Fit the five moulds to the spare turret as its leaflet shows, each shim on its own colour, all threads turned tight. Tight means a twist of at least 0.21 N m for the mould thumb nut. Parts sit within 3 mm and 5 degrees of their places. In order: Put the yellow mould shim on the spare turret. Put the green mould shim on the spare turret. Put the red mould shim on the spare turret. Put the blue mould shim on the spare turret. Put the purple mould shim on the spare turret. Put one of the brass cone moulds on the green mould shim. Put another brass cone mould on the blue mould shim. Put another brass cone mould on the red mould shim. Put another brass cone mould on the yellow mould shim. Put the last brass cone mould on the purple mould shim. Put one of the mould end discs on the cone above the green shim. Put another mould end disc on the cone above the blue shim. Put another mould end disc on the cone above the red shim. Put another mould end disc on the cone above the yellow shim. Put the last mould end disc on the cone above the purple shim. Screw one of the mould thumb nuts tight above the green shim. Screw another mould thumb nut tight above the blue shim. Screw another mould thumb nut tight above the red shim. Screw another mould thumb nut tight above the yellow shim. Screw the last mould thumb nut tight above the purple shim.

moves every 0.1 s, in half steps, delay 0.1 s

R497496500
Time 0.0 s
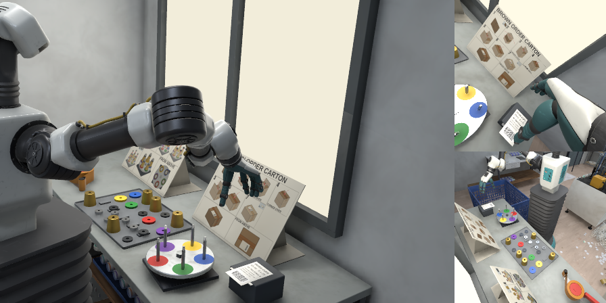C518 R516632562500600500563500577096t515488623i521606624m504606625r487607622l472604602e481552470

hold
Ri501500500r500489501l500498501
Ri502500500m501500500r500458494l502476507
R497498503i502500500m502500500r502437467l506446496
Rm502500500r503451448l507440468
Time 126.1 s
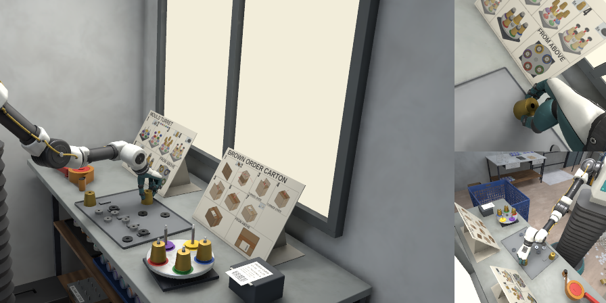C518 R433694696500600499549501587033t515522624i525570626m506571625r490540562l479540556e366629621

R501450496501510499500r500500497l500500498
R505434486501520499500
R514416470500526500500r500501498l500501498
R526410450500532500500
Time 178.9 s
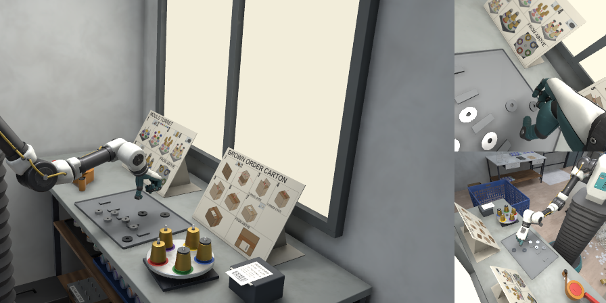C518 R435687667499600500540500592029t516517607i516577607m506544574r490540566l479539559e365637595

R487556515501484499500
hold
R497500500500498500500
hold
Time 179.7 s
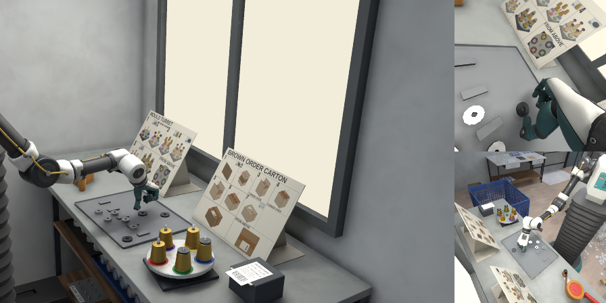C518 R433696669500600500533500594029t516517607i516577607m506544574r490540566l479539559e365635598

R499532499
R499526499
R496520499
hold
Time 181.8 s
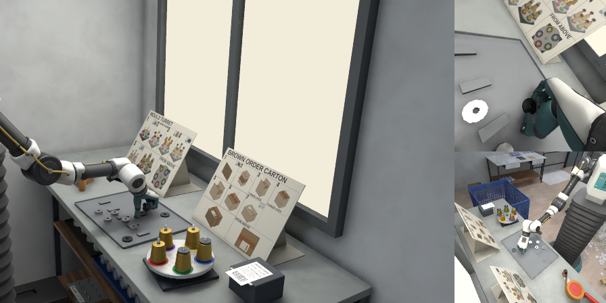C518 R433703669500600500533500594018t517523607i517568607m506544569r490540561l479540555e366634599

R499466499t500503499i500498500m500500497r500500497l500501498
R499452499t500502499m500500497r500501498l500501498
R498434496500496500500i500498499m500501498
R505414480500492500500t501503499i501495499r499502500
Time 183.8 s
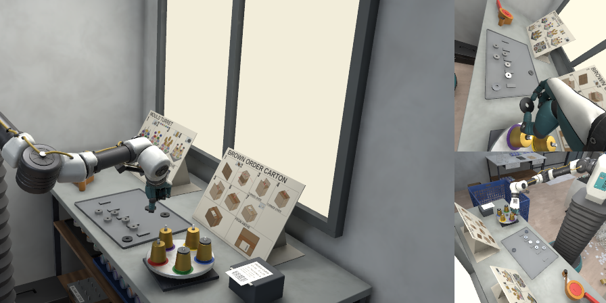C518 R453664598501600500495500600017t517525607i517568608m506545563r490543557l478542551e391605530

R530492389499486501500
R528494394500486500500
R523496408500486500500
R514496443
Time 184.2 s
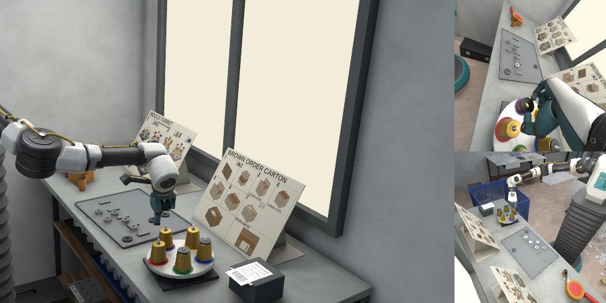C518 R460663576501600500485500599017t517525607i517568608m506545565r490542558l479541553e394594525

R502496477
R496496499t500504498i501494497r500500499
Rt500503499i501495498
hold
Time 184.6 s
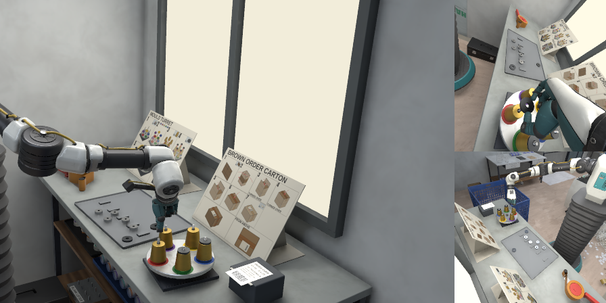C518 R462663569500600500482500598017t517525607i517568608m506545565r490542558l479541553e395594526

hold
hold
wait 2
R500510503
R504524504
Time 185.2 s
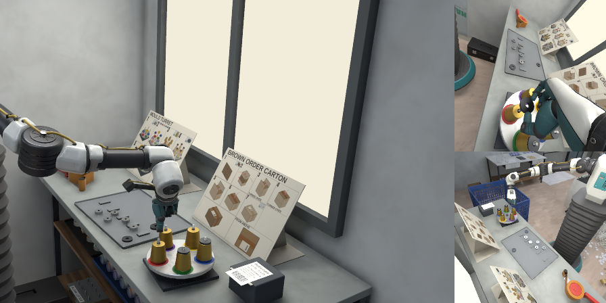C518 R462663569500600500482500598017t517524607i517568608m506545565r490542557l479541553e395595526

R507534507
R507532507
R503524505
R497514503
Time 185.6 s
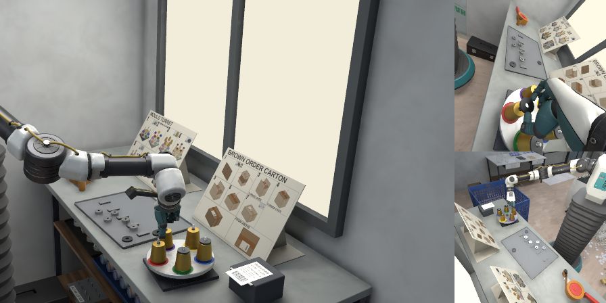C518 R464670570500600500482500598017t517524607i517568608m506545565r490542557l479541553e395602533

R494510500
R494512500
R496514502
R496514502
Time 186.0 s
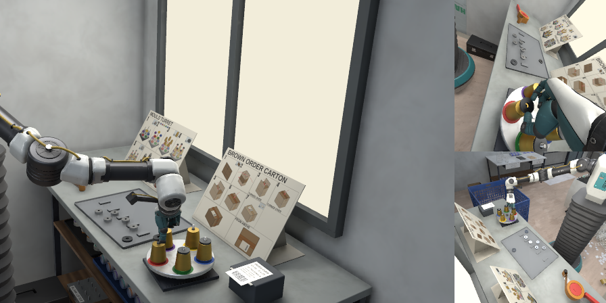C518 R464673570500600500482500598017t517524607i517568608m506545565r490542557l479541553e395604535

R496512502
R496510502
R496506502t500504498
hold
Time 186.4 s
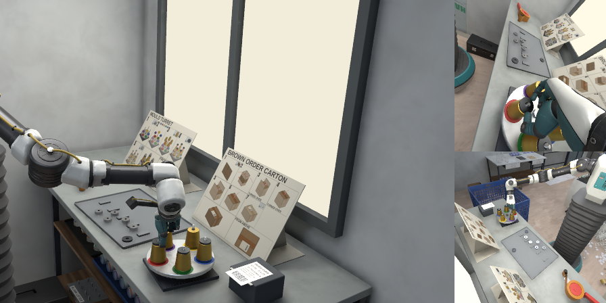C518 R464676570500600500482500598017t517524607i517567608m506545565r490542557l479541553e395606537

Rt500505498i501495498l500500499
Rt500506498i501494498m500500499l500501499
Rt500507497i501493497r500501499
Rt500503499i500497499
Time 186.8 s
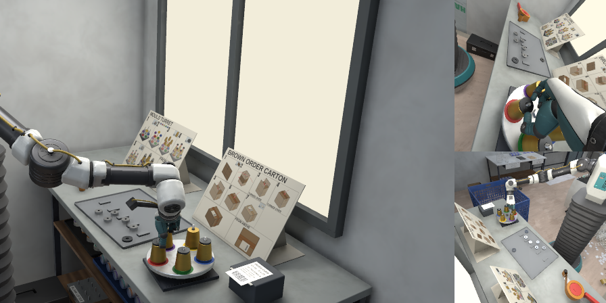C518 R464676570500600500482500598017t517524607i517567607m506545564r490542557l478542552e396606538

Rt501500500i500499500m500500501r500500501l500499501
Rt500498500i500502500m500500501r500499501
Rt500495501i500505500
Rt499492501i499510500m500499502r500499502l500500502
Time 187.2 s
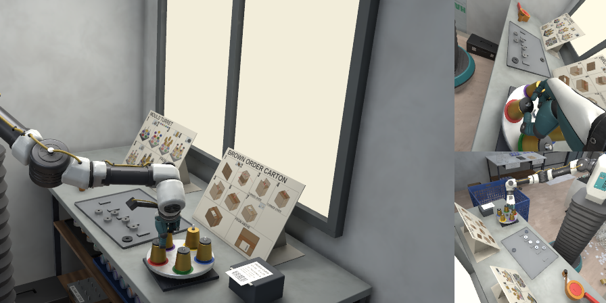C518 R464677570500600500482500598018t517523607i517568607m506545565r490542558l478541552e396606538

Rt498493499m500499505l500500503
Rt499498499i499504500m500499507r500497504l500500503
Rt500500499m500500506r500498504l500500503
Rm500500504r500498503
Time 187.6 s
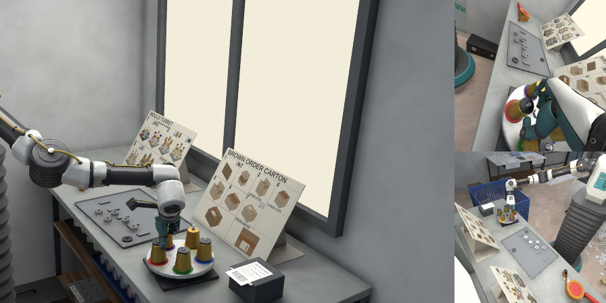C518 R464677570500600500482500598028t516517607i516576607m506543571r490540561l478541556e395606538

Rr500500502l500500502
R497480500t500501500m500500501r500501503l501498503
R497458500
R491438519l501499501
R479432551
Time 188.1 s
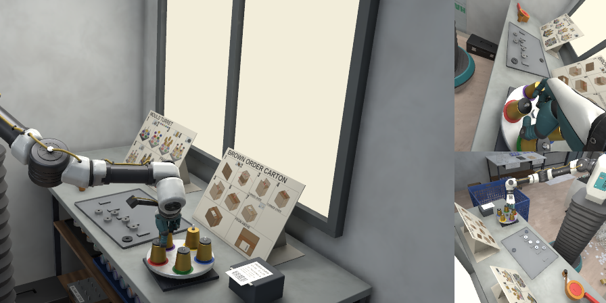C518 R464672570501600500482500598028t516517607i516576608m506543574r490540565l479539560e395603533

R468442584500502500500
R460462604
R459480611501504501500
R462490611
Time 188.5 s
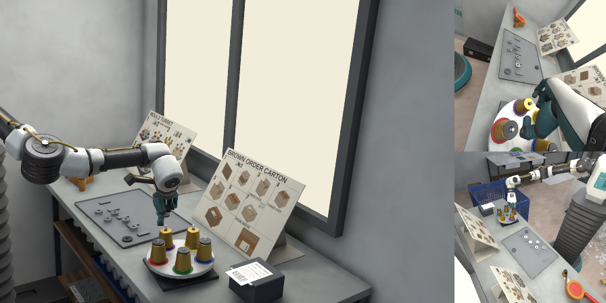C518 R460663583501600499483501598027t516518607i516576608m506543574r490540566l479539559e394601530

R471494587
R483496546500502500500
hold
hold
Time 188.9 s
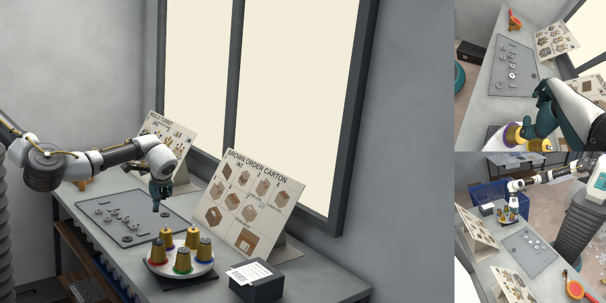C518 R454662600500600500485500599027t516518607i516576608m506544574r490540566l479539559e393609536

hold
hold
hold
B506501497
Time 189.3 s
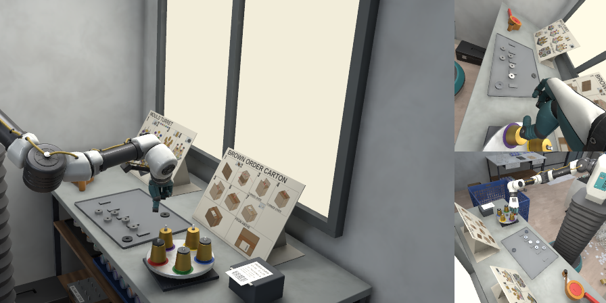C518 R454662600500600500485500599027t516518607i516576608m506544574r490540566l479539559e393608536

B517502491
B528504485
B537505481
B540505479
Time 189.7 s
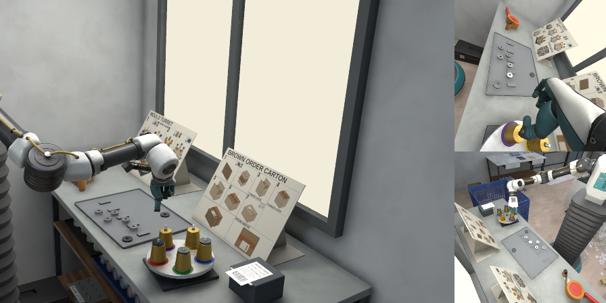C518 R457662600501600500487500599027t516518607i516576608m506544574r490540566l479539559e395609539

B539504479
B533504483
B524503487
B512502493
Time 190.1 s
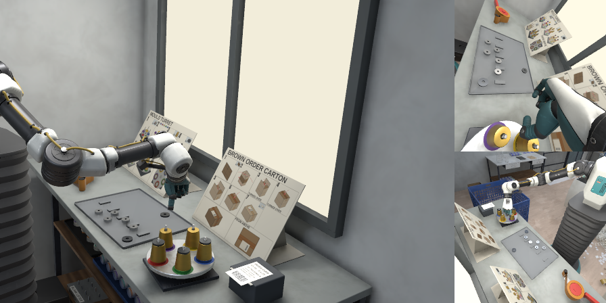C518 R468663607500600500493500600027t516518607i516576608m506544574r490540566l479539559e401608547

hold
hold
hold
hold
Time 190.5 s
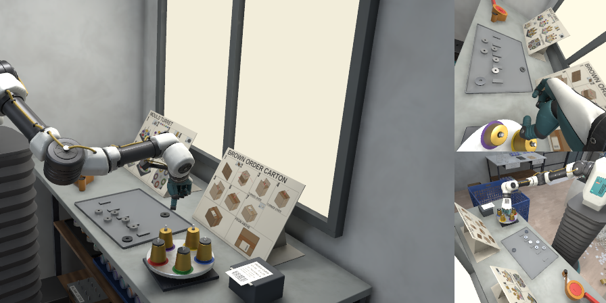C518 R468662606500600500494500600027t516518607i516576608m506544574r490540566l479539559e401608547

hold
hold
hold
R497496500
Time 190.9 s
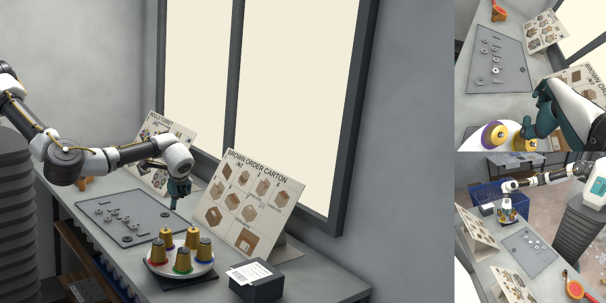C518 R468662606500600500494500600027t516518607i516576608m506544574r490540566l479539559e401608548

hold
hold
R488498543t500499500i500501500
R479500583500502500500
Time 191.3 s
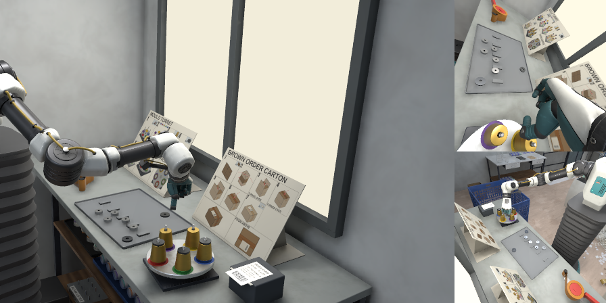C518 R468662606500600500494500600028t516518607i516576608m506544574r490540566l479539559e401610549

R471502616
R471504619
R472510620500502500500
R472514618
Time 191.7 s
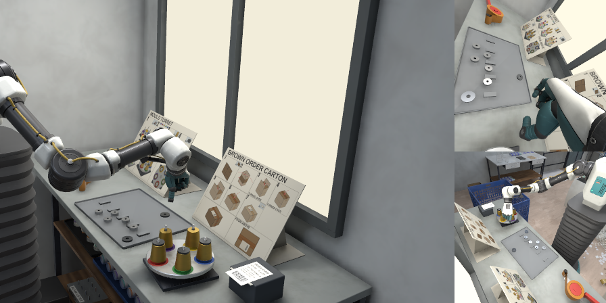C518 R463664628500600500495500600029t516517607i516577607m506544574r490540566l479539559e399623567

R472524618500502500500
R471530613499502499500
R472544609499504499500
R474556603
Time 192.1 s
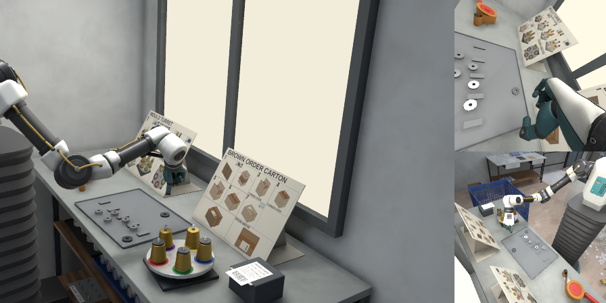C518 R459669651500600500497500600029t516517607i516577607m506544574r490540566l479539559e394630590

R478572588501502499500
R481586572501502499500
R485592546
R492586527
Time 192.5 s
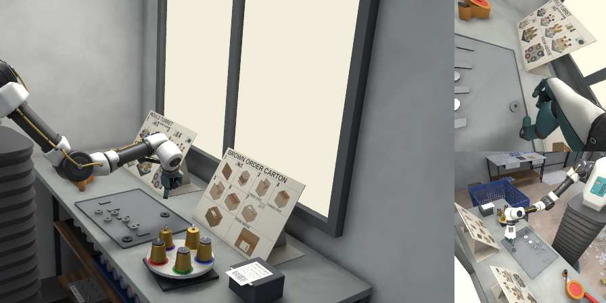C518 R455682666499600500498500600029t516517607i516577607m506544574r490540566l479539559e390631603

R495554509
hold
hold
hold
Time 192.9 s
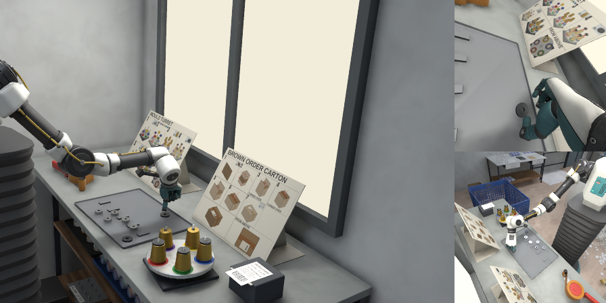C518 R455695670500600500498500600029t516517607i516577607m506544574r490540566l479539559e389630609

hold
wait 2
R500498500
hold
R500496500
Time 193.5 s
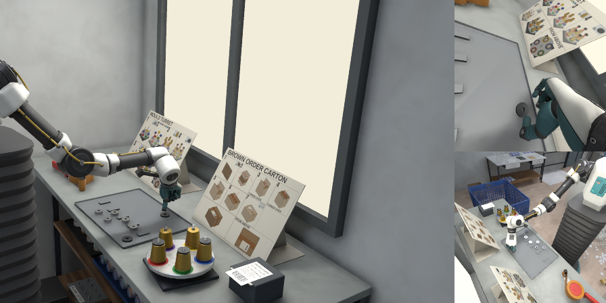C518 R455695670500600500499500600029t516517607i516577607m506544574r490540566l479539559e389630609

hold
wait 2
R496512499500502500500
R496528499
R496536499
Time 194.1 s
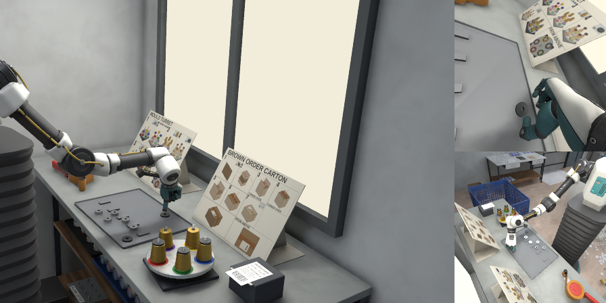C518 R455696670500600500499500600029t516517607i516577607m506544574r490540566l479539559e390629610

R497530500
R496526499
R494520500
hold
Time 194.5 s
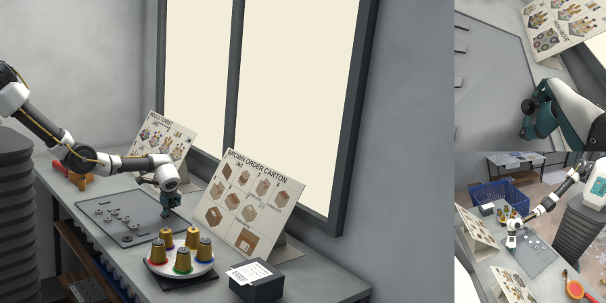C518 R455703669499600500499500600029t516517607i516577607m506544574r490540566l479539559e391628611

R497500500
hold
hold
Rt500506499i500495500
hold
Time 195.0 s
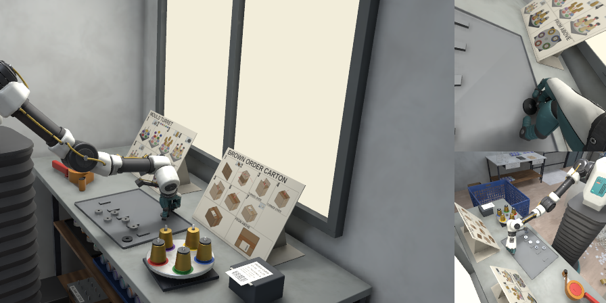C518 R455704670500600500499500600029t516517607i516577607m506544574r490540566l479539559e391627612

hold
R496498499499500499500i501495500
hold
Rt501501501i501496501
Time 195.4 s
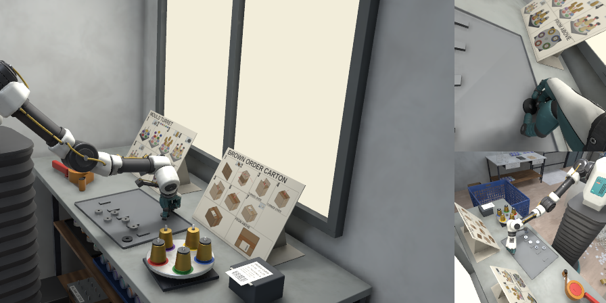C518 R455704670500600500499500600019t516523606i517571607m506544574r490540566l479539559e391627612

Rt500496501i500496501
Rt500499500i499500500
Rt500504499i500498499m500500499r500500499l500500499
R499498499t501508498i501495498m500500497r500500497l500500497
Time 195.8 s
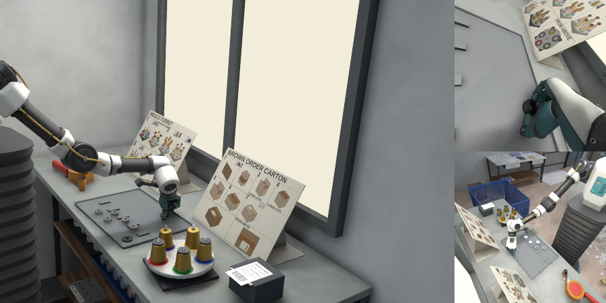C518 R455704670500600499499501600020t516521606i517568607m506544574r490540566l479539559e391627612

Rt501508498i501493498l501500497
Rt501507498i501492498m500500497r500500497
R497496500m500500497r500500497l501501498
R497490500t500508498m500500497l500500498
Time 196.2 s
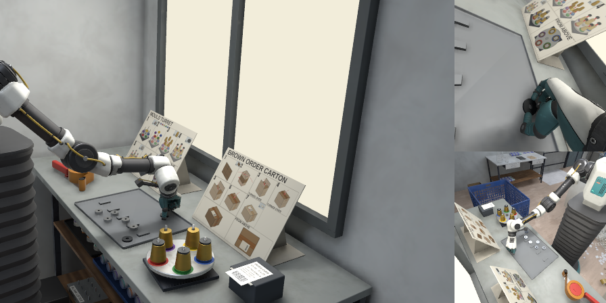C518 R455704669500600499499501600017t517524606i517568607m506544570r491540562l479539556e391627612

R497482500m500500497r500500497l500500498
R497472500m500500497l500500498
R497464500m500500497r500501497l500501498
R499450499500504500500
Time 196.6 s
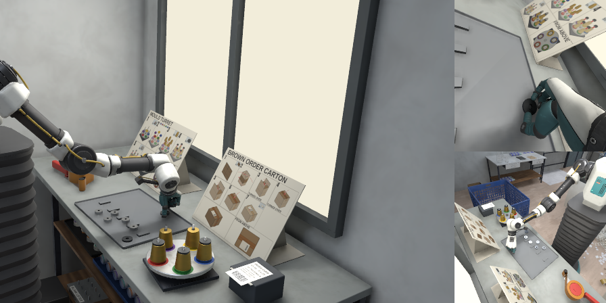C518 R455701669500600499499501600017t517524607i517568608m506544566r491540559l479540553e390629611

R500432494500508500500t500507497m500501498r499501498l500501498
R507412480500514500500
R514400461500520500500
R524404441500524500500m500501499r500502499l500501499
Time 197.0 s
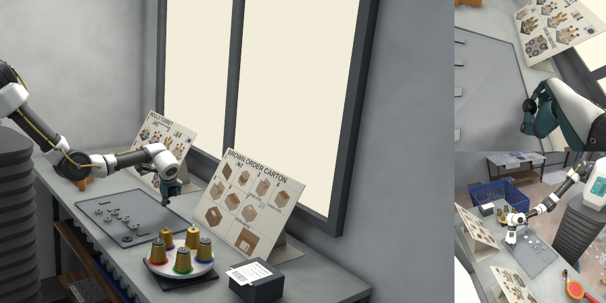C518 R456685666500600499508501600017t517524607i517568608m506545564r490541557l478541551e388633602

R528416423500526500500
R535432410500524500500
R539444403500524500500
R541454400500524500500
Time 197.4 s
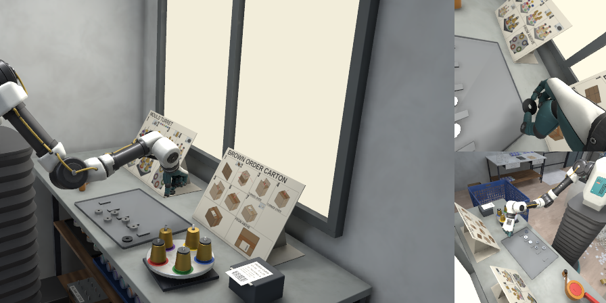C518 R463671649501600500525500597018t517524607i517568608m506545563r490543556l478542551e391632585

R541462397500524500500
R541470394500524500500
R544476391500524500500
R545480390500526500500
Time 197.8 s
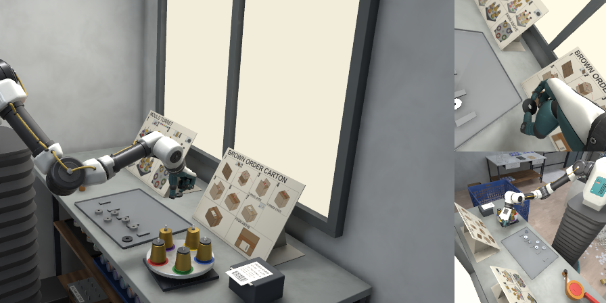C518 R472665628501600500541500591018t517524607i517568608m506545563r490543556l478542551e395625564

R544484391500526500500
R544488391500524500500
R544490391500524500500
R541490397500524500500
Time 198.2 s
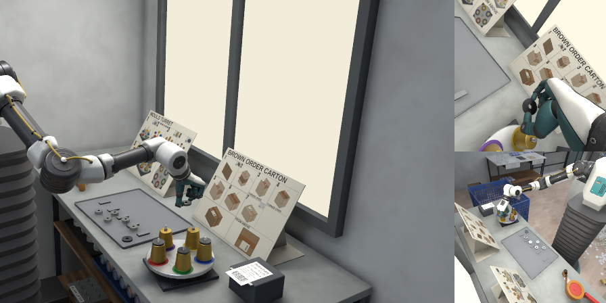C518 R480663609500600500554500584018t517524607i517568608m506545563r490543556l478542551e397616551

R536492409499522499500
R522494442
R507496477
hold
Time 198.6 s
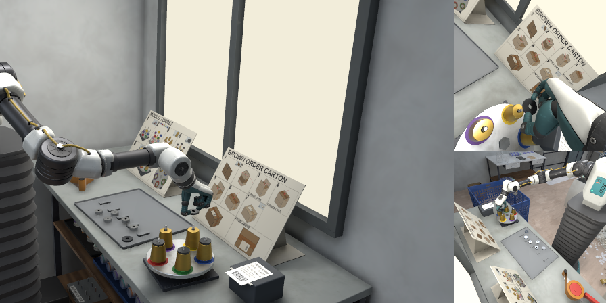C518 R486663594500600500563500577018t517524607i517568608m506545563r490543556l478542551e399605541

hold
Rt499507498i502491496
hold
hold
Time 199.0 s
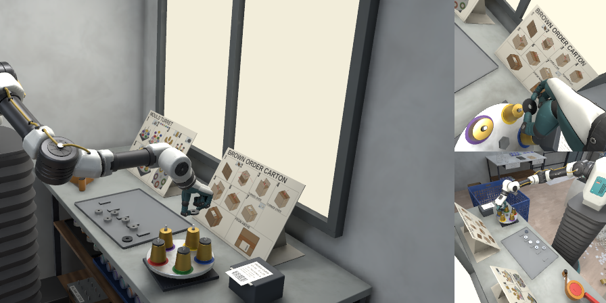C518 R486663594501600499563500577018t517524607i517568608m506545563r490543556l478542551e399605541

R496498502
hold
hold
hold
R499506501
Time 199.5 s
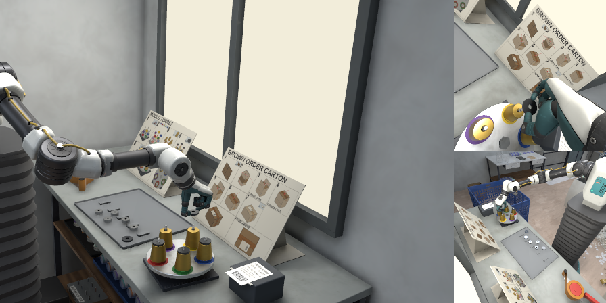C518 R486663594501600499563500577018t516524607i518568608m506545563r490543556l478542551e399605541

R499516501
R499522501
R499522501
R499522501
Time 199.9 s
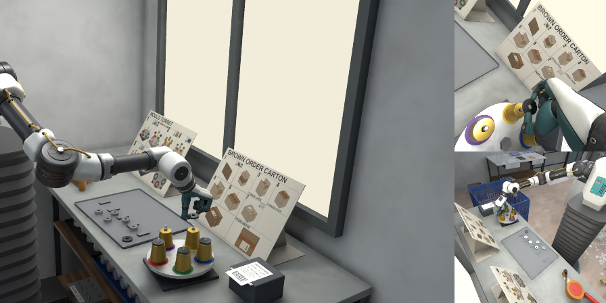C518 R486667594501600499563500577018t516524607i518568608m506545563r490543556l478542551e398608543

R500520503
R499516501500502500500
R499512501
R497510500
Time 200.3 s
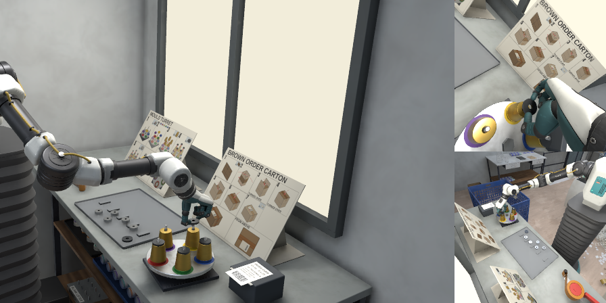C518 R486671594500600499564500577018t516524607i518568608m506545563r490543556l478542551e398611546

R496512502
R496516502
R499516501
R499514501
